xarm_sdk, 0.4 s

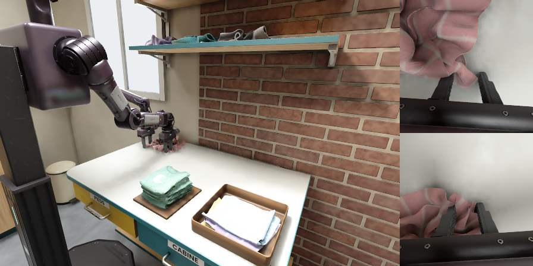R 578 -88 14, 1 0 -100, -100 -1 -1, 34. L 550 75 13, 1 0 -100, -100 -1 -1, 41. Base. Camera -294 -923 530, 78 53 -32, 57 -82 1
right.set_servo_cartesian([577.6, -88.1, 13.7, -179.6, 0.1, -89.4])
right.set_gripper_position(263)
left.set_servo_cartesian([550.0, 75.2, 13.1, -179.6, -0.1, -89.5])
left.set_gripper_position(317)
base.move(0.0, 0.0, 0.0)

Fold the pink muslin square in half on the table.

right.set_servo_cartesian([576.1, -87.8, 10.6, -179.8, 0.0, -89.5])
right.set_gripper_position(224)
left.set_servo_cartesian([549.5, 75.6, 10.0, -180.1, 0.3, -89.5])
left.set_gripper_position(256)
